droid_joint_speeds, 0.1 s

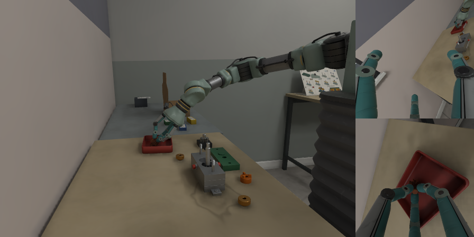R joints 70 62 -87 87 -142 51 35, 633 -453 43, 64 -8 -77, -76 9 -64, 9, tips 0 -12 147, 12 7 147, -10 6 147. L joints -20 61 41 137 -97 44 -124, 416 308 325, 79 -61 -11, -61 -76 -21, 142, tips 0 82 147, 71 -41 147, -71 -41 147. Torso joints 423. Base. Camera 725 466 337, -18 -96 -23, -98 19 -2

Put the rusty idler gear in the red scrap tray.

[0.00, 0.00, 0.00, 0.00, 0.00, 0.00, 0.00, 0.91, 0.000, -0.012, 0.001, 0.013, 0.013, 0.001, -0.014, 0.012, 0.001, 0.00, 0.00, 0.00, 0.00, 0.00, 0.00, 0.00, 0.00, 0.000, 0.000, 0.000, 0.000, 0.000, 0.000, 0.000, 0.000, 0.000, 0.000, 0.000, 0.000, 0.00]
